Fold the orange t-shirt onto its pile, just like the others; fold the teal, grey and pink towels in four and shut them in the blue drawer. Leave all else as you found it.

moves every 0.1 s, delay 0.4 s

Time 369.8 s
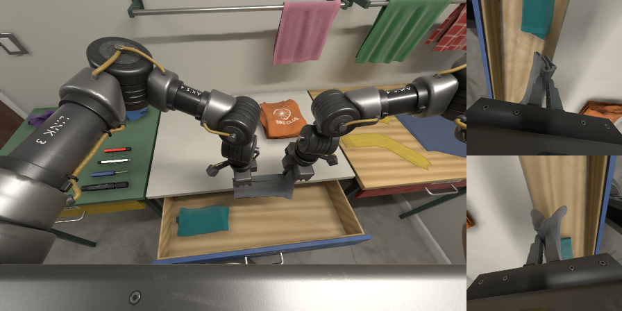C554 R547641331489599510510511401008e610549326 L508641327507599511489489599009e450549337 E500554

hold
hold
hold
R500514498503500500500 L500514498503500500500
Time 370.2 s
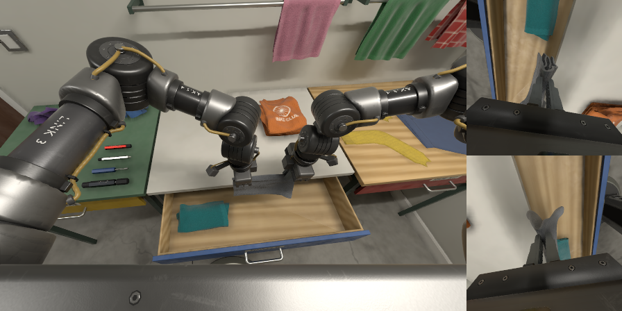C554 R547642329489599509510510401008e610549321 L508642325507599510489490599009e450549331 E500554

R500528497507500500500 L500528497507500501500
R500537495509499501500 L500537495509500501500
R501536496510499501500 L500535495510500501500
R501535495510500501500 L500535495510500501500
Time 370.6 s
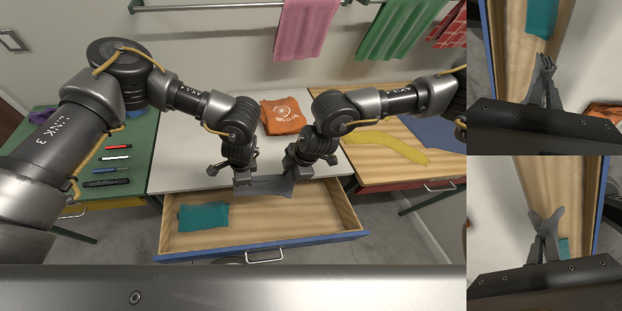C554 R547642330489599509510510401008e610549322 L508642326507599511489490599009e450549333 E500554

R500535494510500501500 L500535494510500501500
R500535495509500501500e506535489 L499535495509500501500e520527492
R501534496509499501500e507534487 L499534495509500501500
R501522498 L500522497
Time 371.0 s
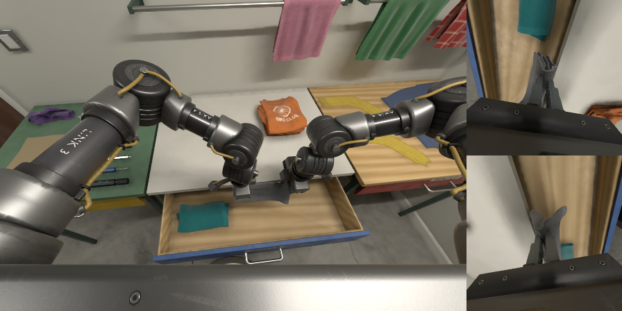C554 R547656328488597520511522403008e610560321 L508656324506597522490478597009e454558331 E500554

R501509498503500500500
hold
hold
hold
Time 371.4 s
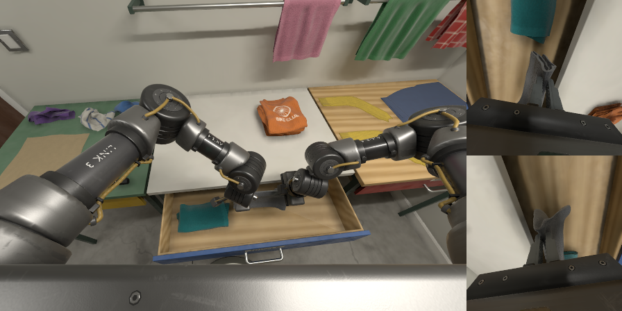C554 R547669326487594532511533406008e612574317 L508670322505594534490466594009e462569327 E500554

hold
hold
R501500500
R501500500
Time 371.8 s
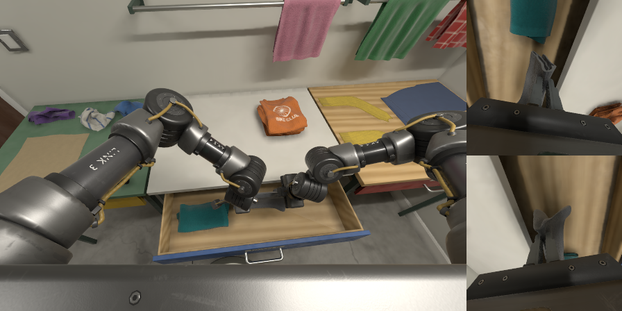C554 R547670326487594533510534407008e613576316 L508670322505594535490466593009e463571327 E500554

hold
hold
R500505502506500501500 L500505501505500500500
R499510504511500502500 L499510503509500500500
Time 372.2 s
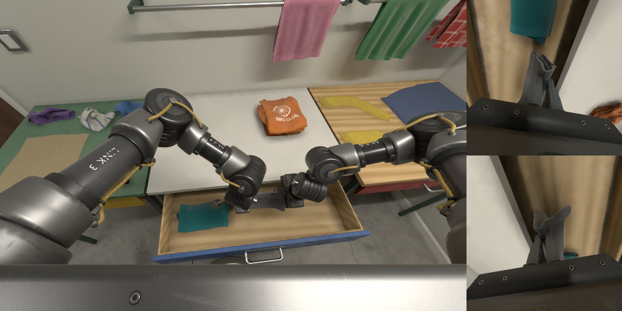C554 R547670326487594533510534407008e612576316 L508670322505594535490466593009e463571327 E500554

R499513504515500502500 L499513504511500501500e511520491
R499512505515500502500 L499512506512500501500e507525490
R500511506514500501500 L499511506511500501500e506523491
R499510507513500501500e516529471 L499510506510501500500
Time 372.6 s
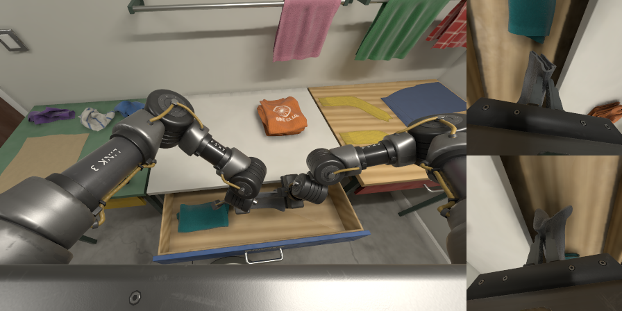C554 R547672326486592537510538408008e614577315 L508672322505592538490463592009e464572326 E500554

R499509508513500501500e509532472 L499509507510501500500
R500509509514500502500e501534476 L499510509511501500500e502521491
R501508513515500502500e492533482 L499510511512502499500e496526490
R500509516516500502500e488535482 L497510515513502499500e491527491
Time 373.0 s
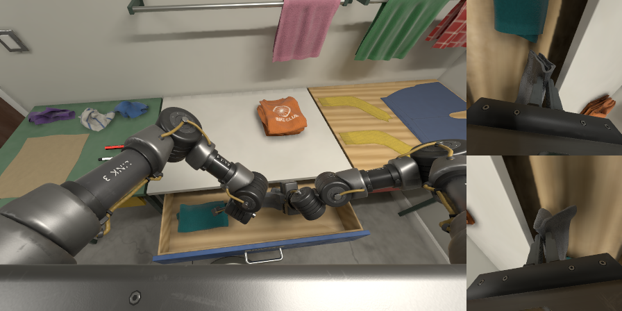C554 R546677329484584553510554417008e619588307 L508676325504586551491449586008e467581323 E500554

R498509519516501501500e486535480 L496510517514502499500e491523492
R498510520516501501500e485534479 L496511519514502499500e490520493
R499508518514501501500e488527482 L497509517512502499500e492514496
R501504511509500501500 L498504511
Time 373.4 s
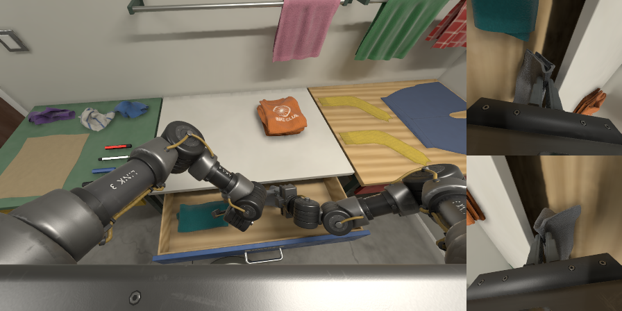C554 R546680332482573566508568427007e620600298 L507680328506577563492437578008e467588320 E500554

R501501505
L499500500501500500500
L499500499
hold
